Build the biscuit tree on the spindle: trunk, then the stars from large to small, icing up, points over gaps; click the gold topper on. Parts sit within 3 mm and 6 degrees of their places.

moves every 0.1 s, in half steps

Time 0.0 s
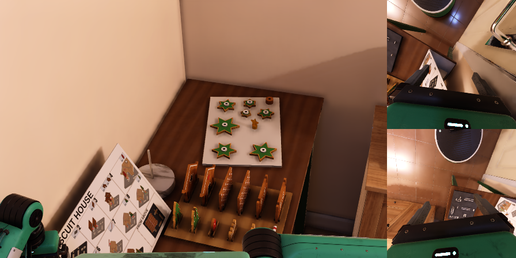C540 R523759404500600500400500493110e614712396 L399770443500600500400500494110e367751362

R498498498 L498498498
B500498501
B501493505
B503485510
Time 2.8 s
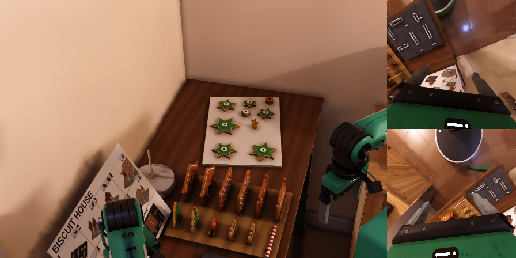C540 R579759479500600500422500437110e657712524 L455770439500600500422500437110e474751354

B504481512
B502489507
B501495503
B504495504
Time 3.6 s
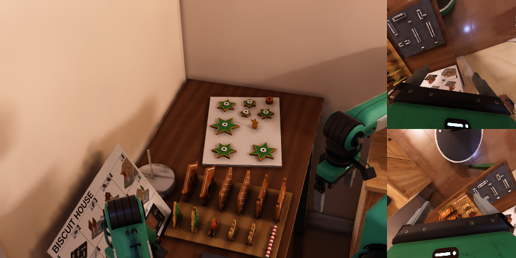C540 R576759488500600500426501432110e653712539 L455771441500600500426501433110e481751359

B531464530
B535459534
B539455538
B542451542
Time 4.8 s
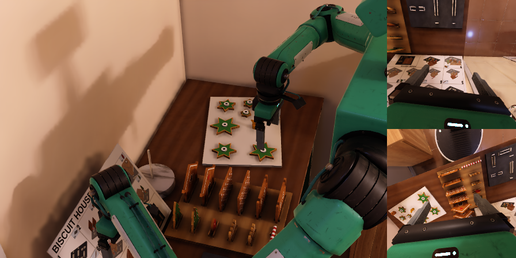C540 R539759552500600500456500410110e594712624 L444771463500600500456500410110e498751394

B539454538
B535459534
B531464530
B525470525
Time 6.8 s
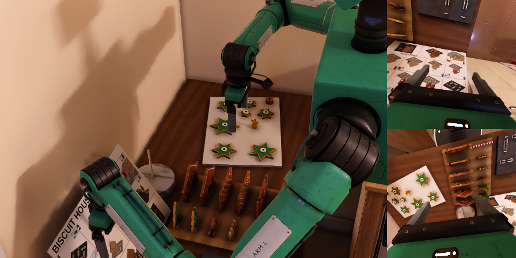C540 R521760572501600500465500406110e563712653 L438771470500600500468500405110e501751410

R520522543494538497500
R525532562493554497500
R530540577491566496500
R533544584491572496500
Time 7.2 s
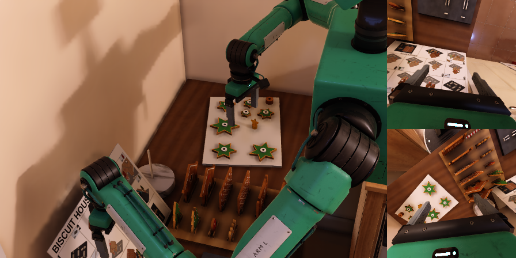C540 R525766583502600495436497423110e580711659 L438771470500600500468500405110e501751410

R534546586489574494500
R532544586489574494500
R531544585491574496500
R531544583491574496500
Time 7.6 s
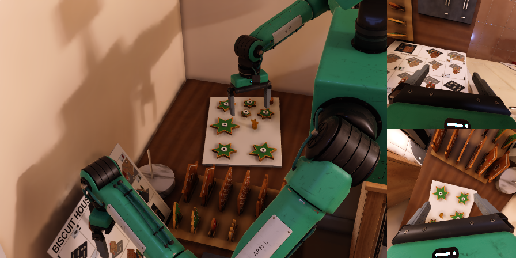C540 R532777603500599485403496474110e604705664 L438771470500600500468500405110e501751410

R531544583491574494500
R531544585491574494496
R529544585490572498500
R528544587491572502489
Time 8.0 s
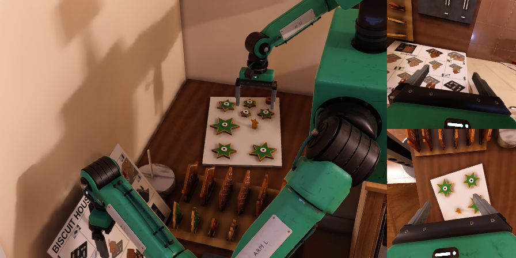C540 R538786622493598480404499527097e620697664 L438771470500600500468500405110e501751410

R528544587493574507500
R526544588494574511489
R526542588496572511500
R526542588496572511489
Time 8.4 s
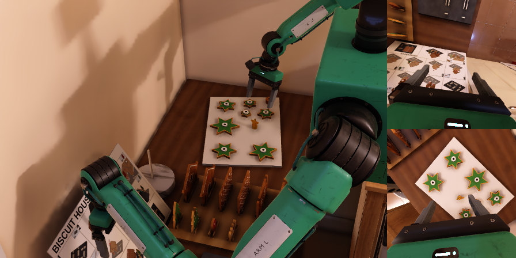C540 R544795641476596484431495573075e630689663 L438770470500600500468500405110e501751410

R528544589496574511500
R527544591496574511489
R529544591496572509500
R529542591494572509490
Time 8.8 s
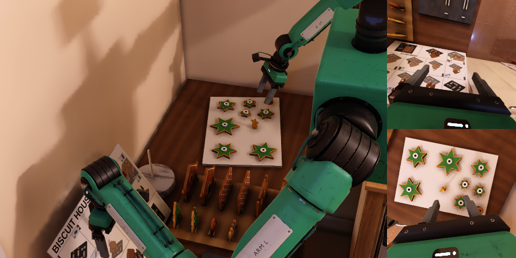C540 R549805660464593497478495597053e633686662 L438770470500600500468500405110e501751410

R531544592494574509500
R529544591494570509494
R530544587495558507500
R528542579495542503500
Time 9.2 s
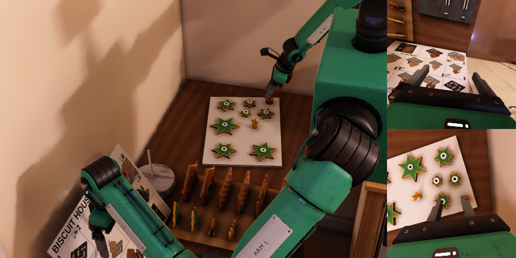C540 R555813677460591509520499598046e632689662 L438770470500600500468500405110e501751410

R520532557498524502500
R512520535
R507506516502502500500
hold
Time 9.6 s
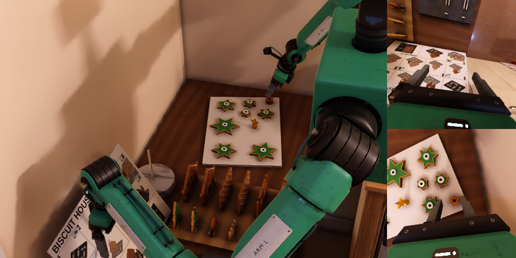C540 R557819686460591513531500595046e630693662 L438770470500600500468500405110e501751410

hold
hold
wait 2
R501498496
R501496494
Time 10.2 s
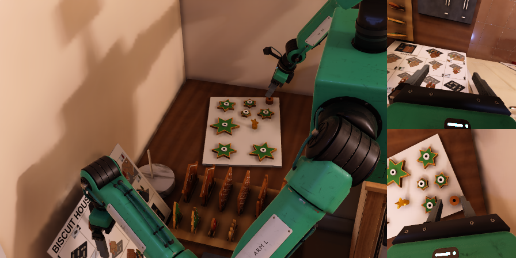C540 R558818686460591513531500595046e630693662 L438770470500600500468500405110e501751410

R503496494
hold
hold
hold
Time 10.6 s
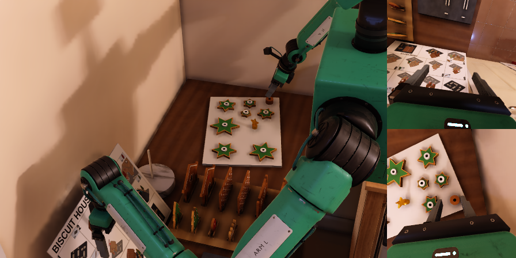C540 R558818686460591513531500595046e630693662 L438770470500600500468500405110e501751410

R502510500
R504522503
R504540503e477532504
R503550505500500500495e471536503
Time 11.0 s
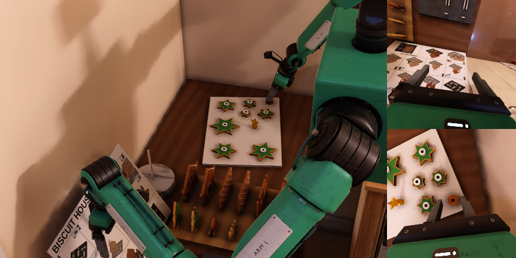C540 R558825687460591513531500595046e628696662 L438770470500600500468500405110e501751410

R502540502
R504524501502500500494
R502510498502500500494
R500502498
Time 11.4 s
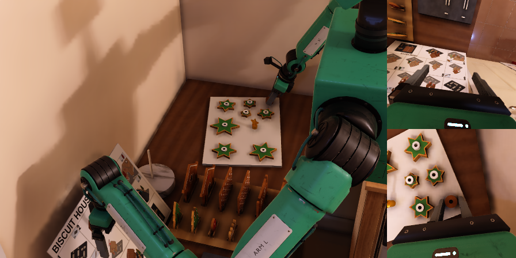C540 R558830687460591513531500595035e625701662 L438770470500600500468500405110e501751410

R501500496
hold
hold
R500496498500500500494
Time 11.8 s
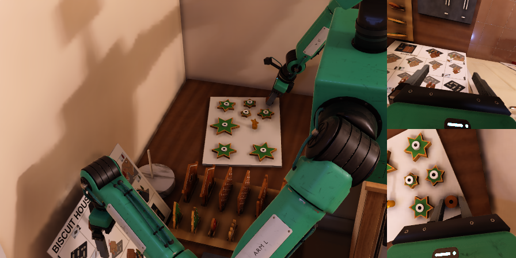C540 R558830687460591513531500595029e625701662 L438771470500600500468500405110e501751410

hold
R501498496500500500494
R501498496
hold
hold
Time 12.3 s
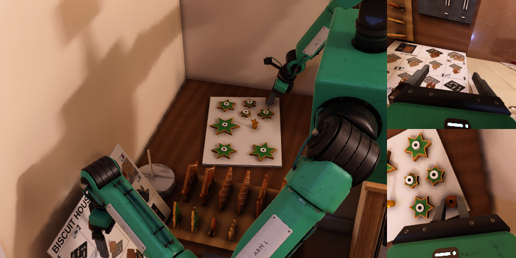C540 R558830687460591513531500595027e625701662 L438770470500600500468500405110e501751410

R500486498500500500494
R499472496
R487452483
R474442466
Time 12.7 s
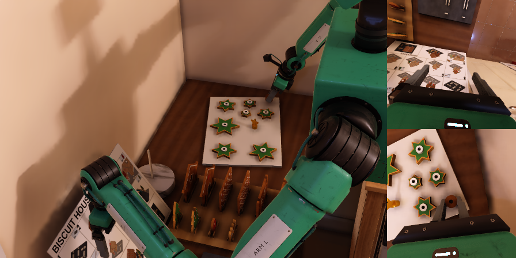C540 R557825686460591513531500595027e627698662 L438770470500600500468500405110e501751410

R451448446
R436462431
R427470423
R428472421
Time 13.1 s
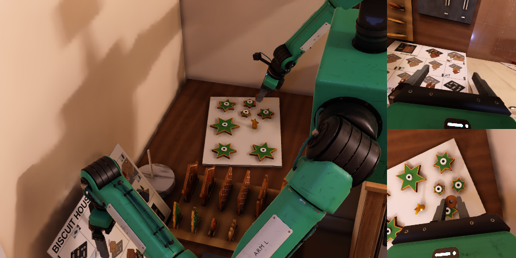C540 R545817674460591513531500595027e627697663 L438771470500600500468500405110e501751410

R428472421
R429470423
R427470423
R427472423e459536500
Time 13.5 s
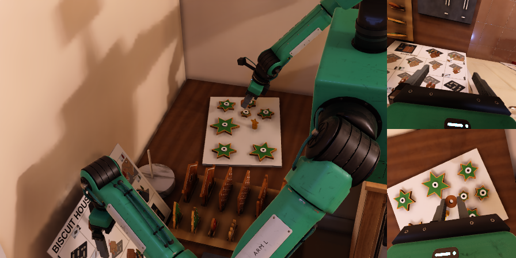C540 R530811658460591513531500595027e622703663 L438770470500600500468500405110e501751410

R427472423e453538499
R429472423e447538498
R429472423
R427472423
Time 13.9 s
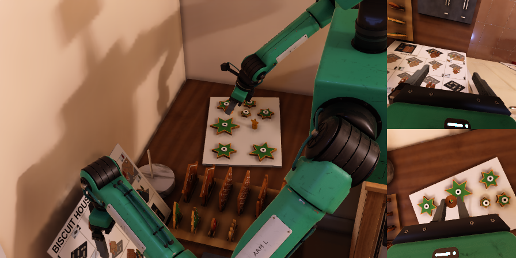C540 R514806642460591513531500595027e612710662 L438771470500600500468500405110e501751410

R427472423
R429470423
R429470423
R429472423e421538479
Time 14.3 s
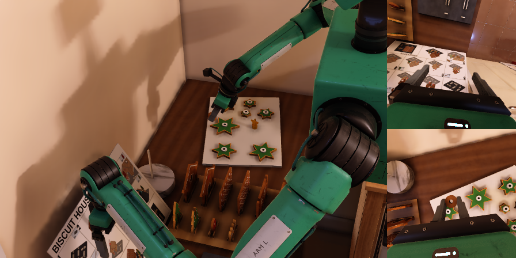C540 R499801626460591513531500595027e598720659 L438771470500600500468500405110e501751410

R429474423
R429472423
R429472423
R429472423
